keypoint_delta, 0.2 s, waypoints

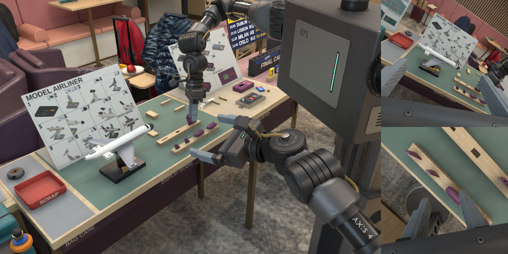R -14 670 1188, -8 98 -19, -22 17 96, 43. L 29 441 688, -74 19 65, 59 -30 75, 110. Base. Camera 787, -2 52 86, 100 3 0

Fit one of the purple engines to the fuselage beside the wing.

R513503501500503505481498500 L500500500 B500500500
